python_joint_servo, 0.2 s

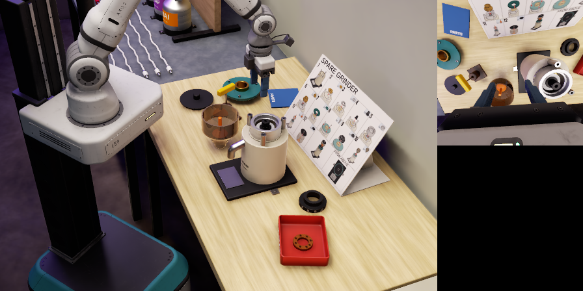R joints -46 28 111 -1 41 -9, 403 354 243, 1 0 -100, 82 -57 1, 64. Torso joints 574. Base. Camera 1201 -1017 1343, -43 63 -64, 82 57 0
arm.servo_j([-0.804, 0.485, 1.938, -0.013, 0.714, -0.154])
arm.gripper.move(0.064)
torso.move(0.574)
base.move(0.000, 0.000, 0.000)

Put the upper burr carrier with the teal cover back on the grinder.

arm.servo_j([-0.904, 0.522, 1.923, -0.006, 0.693, -0.059])
